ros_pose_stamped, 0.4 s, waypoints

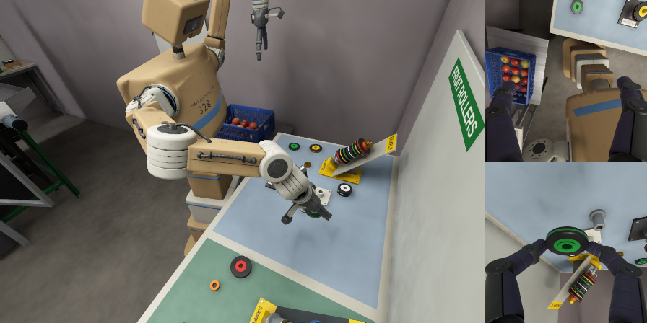R 527 -329 138, 31 40 -87, -80 60 -1, 49, tips 0 -32 146, 0 34 146. L 283 200 449, 0 0 -100, 0 -100 0, 126, tips 0 75 146, 0 -74 147. Base. Camera 482 -773 704, -26 72 -65, 96 25 -11
right_pose: {position: {x: 0.5271, y: -0.3290, z: 0.1383}, orientation: {x: -0.434, y: 0.863, z: 0.112, w: 0.233}}
right_gripper: {position: 0.0491}
right_thumb: {thumb_x: 0.0000, thumb_y: -0.0322, thumb_z: 0.1458}
right_index: {index_x: 0.0000, index_y: 0.0335, index_z: 0.1463}
left_pose: {position: {x: 0.2826, y: 0.1997, z: 0.4485}, orientation: {x: -1.000, y: 0.000, z: 0.001, w: 0.000}}
left_gripper: {position: 0.1261}
left_thumb: {thumb_x: 0.0000, thumb_y: 0.0746, thumb_z: 0.1460}
left_index: {index_x: 0.0000, index_y: -0.0740, index_z: 0.1466}
base: {forward: 0.0000, left: 0.0000, turn_left: 0.000}

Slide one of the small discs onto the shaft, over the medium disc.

right_pose: {position: {x: 0.4704, y: -0.2349, z: 0.1874}, orientation: {x: -0.635, y: 0.727, z: 0.173, w: 0.195}}
right_gripper: {position: 0.0341}
right_thumb: {thumb_x: 0.0000, thumb_y: -0.0150, thumb_z: 0.1412}
right_index: {index_x: 0.0000, index_y: 0.0071, index_z: 0.1396}
left_pose: {position: {x: 0.2828, y: 0.1994, z: 0.4485}, orientation: {x: -1.000, y: 0.000, z: 0.001, w: 0.000}}
base: {forward: 0.0001, left: 0.0001, turn_left: 0.000}
